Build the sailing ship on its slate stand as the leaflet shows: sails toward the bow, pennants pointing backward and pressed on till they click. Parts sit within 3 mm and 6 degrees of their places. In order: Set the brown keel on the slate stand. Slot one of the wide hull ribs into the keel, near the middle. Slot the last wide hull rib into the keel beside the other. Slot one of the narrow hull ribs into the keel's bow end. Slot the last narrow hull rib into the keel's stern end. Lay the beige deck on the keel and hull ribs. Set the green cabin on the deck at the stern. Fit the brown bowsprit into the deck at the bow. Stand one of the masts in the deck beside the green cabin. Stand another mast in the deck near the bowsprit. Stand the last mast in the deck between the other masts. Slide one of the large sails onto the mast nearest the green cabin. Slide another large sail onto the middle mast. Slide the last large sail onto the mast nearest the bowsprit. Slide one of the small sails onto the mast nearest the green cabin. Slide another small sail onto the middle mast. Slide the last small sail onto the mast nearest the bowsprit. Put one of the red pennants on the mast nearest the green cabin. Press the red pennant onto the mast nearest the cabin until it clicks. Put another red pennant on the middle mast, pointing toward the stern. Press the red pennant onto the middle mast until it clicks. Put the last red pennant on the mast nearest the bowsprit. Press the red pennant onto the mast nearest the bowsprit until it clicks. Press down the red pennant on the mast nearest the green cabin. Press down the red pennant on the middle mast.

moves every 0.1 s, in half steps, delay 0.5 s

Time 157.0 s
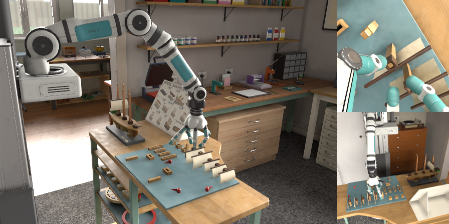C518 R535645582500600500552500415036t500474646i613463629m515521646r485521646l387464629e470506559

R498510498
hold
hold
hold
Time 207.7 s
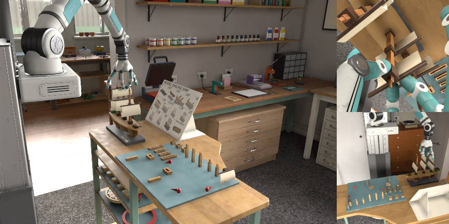C518 R440597669501600499552498415018t500482647i589471645m510513646r490514646l411471645e412469596

Rt500499500m501500500r499500500
Rm501500500r499500500
Rt500499500m501500500r499500500
Rm501501500r499501500
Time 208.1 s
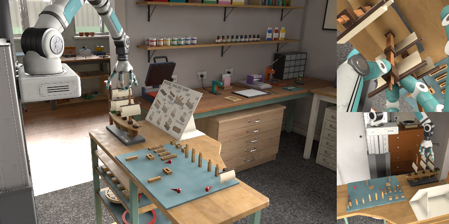C518 R440598669501600499552498415018t500482647i589471645m510513646r490514646l411471645e412470596

Rt500497500m503502500r498502500
Rt500493499i508497496m505506500r495506500l492497496
Ri513496492r495506500l485495491
Rt500496499i515495491r497504500l484495490
Rt500499500i513496491r499502501l486495490
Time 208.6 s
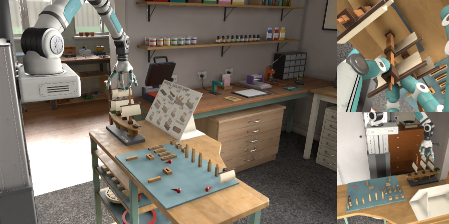C518 R440598669501600499552498415022t500480648i589471645m510515646r489515646l411471645e412470596

Rt500501500i511496491l491497493
R498494496i506498495l493497494
R498472496i507498494
R501448494l497499497
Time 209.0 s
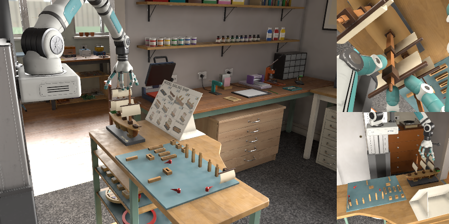C518 R440598669501600499552498415036t500473647i600467639m515520646r485521646l399467638e412470596

R511434485i504499497
R527438466
R554462439
R576488417
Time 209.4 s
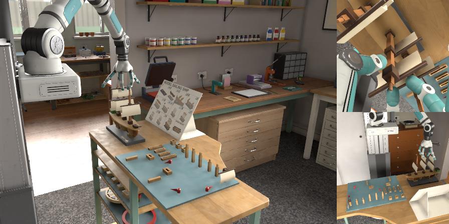C518 R440596669501600499552498415036t500474647i609464632m515521646r485521647l389464631e412469595

R587502406
R589506404
R587512404
R585518406
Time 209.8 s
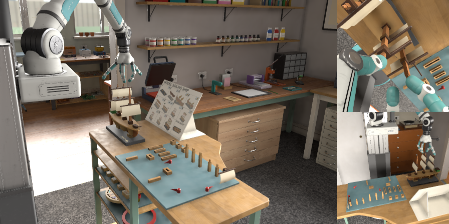C518 R444585665502600499552499415036t500474647i612464630m515521646r485521647l388464629e411463590

R585526406
R583532405
R583540409
R581544411
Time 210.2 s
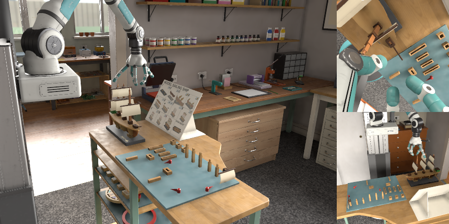C518 R463586645501600499552499415036t500474647i613463629m515521646r485521647l388464629e418458581

R581548411
R581548411
R581548411
R579548411502502500500
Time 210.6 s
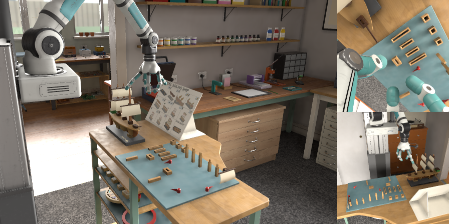C518 R481592626501600499552499415036t500474647i613463629m515521646r485521647l388464629e428459574

R581550411
R581550411
R579548411
R579548411
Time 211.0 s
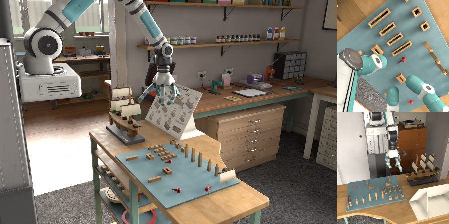C518 R499603607501600499552499415036t500474647i613463629m515521646r485521647l388464629e440465569

R581550411
R581550411
R581548413
R579548413
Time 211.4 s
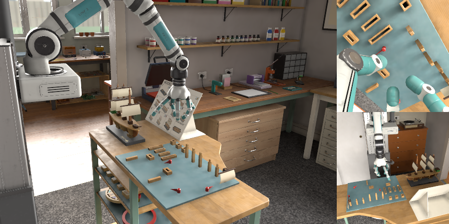C518 R517614589500600500552500414036t500474647i613463629m515521646r485521647l388464629e453474562

R579548413
R579550413
R578548415
R574548419
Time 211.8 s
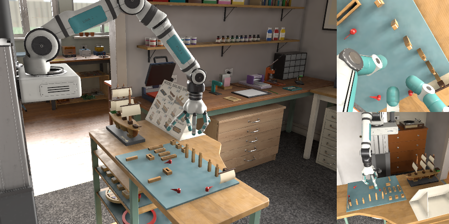C518 R534625570500600500552500414036t500474647i613463629m515521646r485521647l388464629e464487553

R561548433
R545550450
R531540467
R514522483
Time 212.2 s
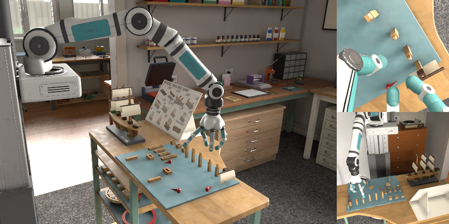C518 R551636552500600500552500414036t500474647i613463629m515521646r485521647l388464629e473505543

R502504496
hold
R498496502500500500500
hold
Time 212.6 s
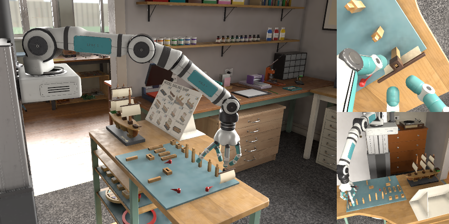C518 R564647539500600500552500414036t500474647i613463629m515521646r485521647l388464629e476528536

hold
R496514500
R496528500
R496530500
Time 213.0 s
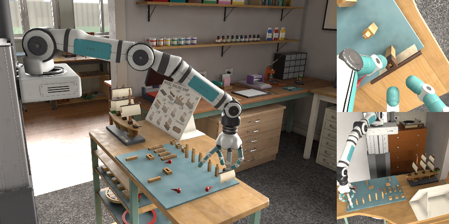C518 R565649538500600500552500414036t500474647i613463629m515521646r485521647l388464629e476535534

R498518500
R496508500
R496502500
hold
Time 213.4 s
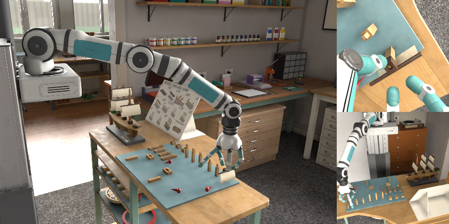C518 R565651538500600500552500414036t500474647i613463629m515521646r485521647l388464629e476537534

hold
hold
hold
R496496502
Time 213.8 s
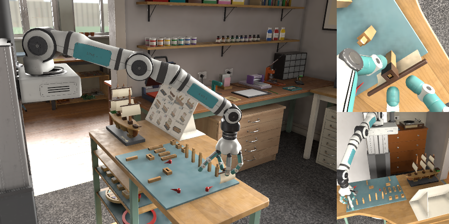C518 R565655538500600500552500414036t500474647i613463629m515521646r485521647l388464629e474545534

hold
R496496502
hold
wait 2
Rt500504500m498498500r502497500
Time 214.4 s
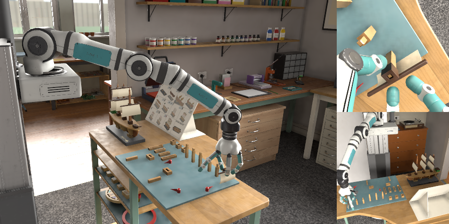C518 R565655538500600500552500414036t500474647i613463629m515521646r485521647l388464629e474545534

Rt500505500m497496500r503496500
Rt500505500r503496500
Rt500505500m497496500r503495500
Rt500505500m497496500r503495500
Rt500501500m497496500r503495500
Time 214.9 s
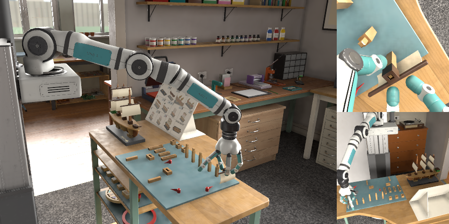C518 R565655538500600500552500414036t500474647i613463629m515521646r485521647l388464629e475544535

Rm497496500r504495499
Rt500502499m500499500r501498499
Rt500509496i498501502m498496497r503496497l501500501
Rt500515493i494502505m495493495r505492495l503501503
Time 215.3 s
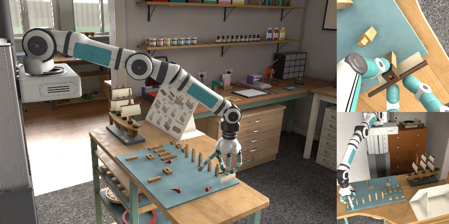C518 R565655538500600500552500414025t500480647i613463629m512517647r488516647l388464629e475544535

Rt500518490m493489492r507488492l505502505
Ri494502505m494489494l506502505
R496490498i494502505l506502505
R496476498t500516491i494502505m496489494r504488493l506502505
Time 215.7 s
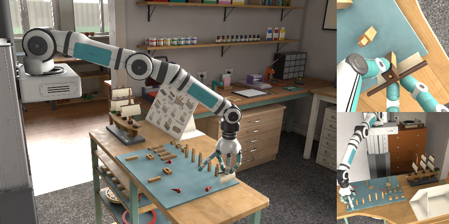C518 R565655538500600500552500414021t500480648i613463629m510514647r490514647l388464629e475544535

R498452500i494502504l506502504
R498428500i494502504m497489494l506502504
R487416511i493502504r503487493l506502504
R467422527498500498500i493502504r503487494l507502504
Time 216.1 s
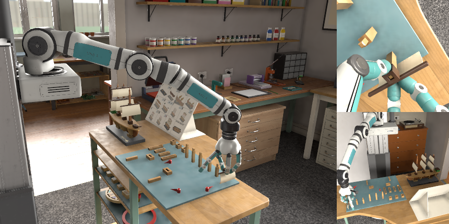C518 R565655538500600500552500414017t500482647i606466634m508514646r492514646l393465634e475544535

R454432544i493502504m498488494l507502504
R436440560498498498500i493502504r502487494l507502504
R423446573l506502503
R414450582498500498500
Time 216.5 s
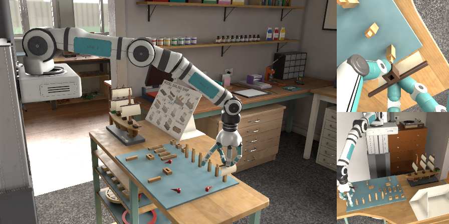C518 R565644538500600500552500414017t500482647i599468640m508514646r492514646l400468639e476532535

R414452582498500496500
R414452582m499488494r501486493
R414452582500500498500
R416454582498500498500
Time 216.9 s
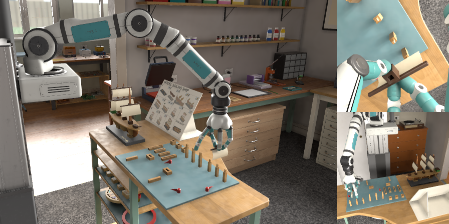C518 R554630549503600499552498415017t500482647i591470644m508514646r492514646l407470643e474506539

R416454580498500496500
R414452580m500487494r501486493
R414452580500500498500
R416454580498500498500
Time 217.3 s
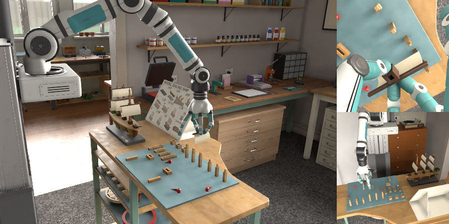C518 R536620566506600498552495415017t500482647i589471645m508514646r492513646l410471645e465486549

R416454582498500496500r500486494
R414456582
R414456580500500498500
R414458580498500496500m501487495r499486494
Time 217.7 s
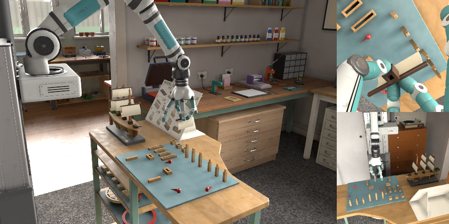C518 R518610584509600497552493415017t500482647i589471645m508514645r492513646l411471645e453472558

R414458580498500496500
R414458582
R414458580500500498500
R414460580498500496500
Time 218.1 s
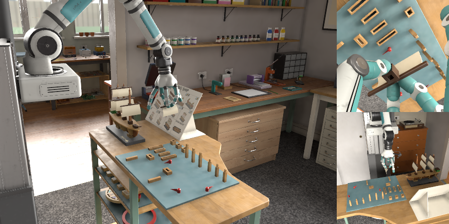C518 R500601602512599496552490415017t500482647i589471645m509513645r491513646l411471645e439462566

R414460580498500496500
R416458582
R416458582500500498500
R416462580498500496500
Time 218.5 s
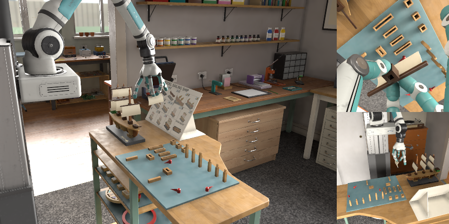C518 R480591622515599495551487415017t500482647i589471645m509513646r491513646l411471645e423455572

R418472577498500496500t500517490m502487494r498486494
R443510553
R472548523
R494546503
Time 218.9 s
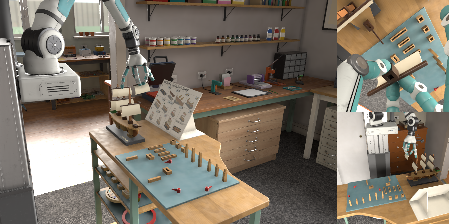C518 R464584638518598494551485415017t500482647i589471645m509513646r491513646l411471645e415454576

hold
R499500494
Rm503487495
hold
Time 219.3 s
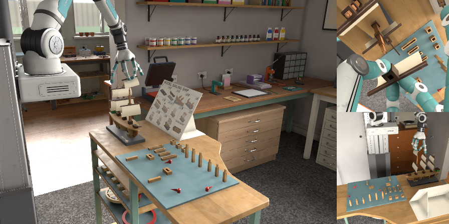C518 R450582652521598492550482415017t500481647i589471645m509513646r491513646l411471645e408456582

R500508498502496502500
R502520496502494504500
R503520494
R500512496500498500500
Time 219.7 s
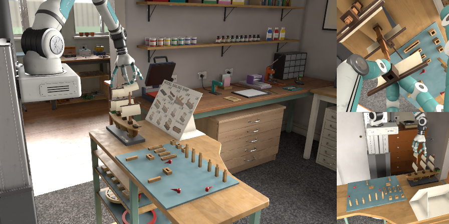C518 R449587652520598492551483415017t500481647i589471645m509513645r491513646l411471645e409458585

R498510496t500518490r497486495
R498510496
R498508498
R496508498
